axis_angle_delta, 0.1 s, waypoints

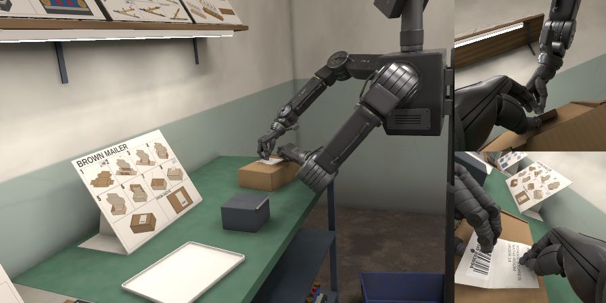R 596 -89 83, 4 21 -98, 60 78 19, 0, tips 12 43 101, 21 38 104, 4 44 103, -9 37 46, -19 36 42. L 518 -74 97, 77 -40 -49, -54 -1 -84, 15, tips 11 -23 105, 19 -50 105, 5 -51 106, -8 -35 49, -18 -34 44. Base. Camera -94 1362 517, 50 -83 -24, -86 -49 -9

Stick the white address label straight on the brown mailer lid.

right position: -0.1 -0.2 -0.7; rotation: 0.39 0.63 0.68 0.6; thumb: -0.1 -0.5 0.2; index: 0.1 0.2 -0.1; middle: 0.0 0.2 0.3; ring: 0.0 -0.1 0.3; little: 0.1 -0.2 0.2
left position: -1.3 0.2 0.1; rotation: -0.11 0.46 -0.88 0.2; gripper: 1.7; thumb: 0.2 0.0 -0.1; index: 0.0 -0.2 0.0; middle: 0.0 -0.1 0.0; ring: 0.0 0.1 0.5; little: 0.1 0.1 0.4
base: 0.0 0.0 0.0
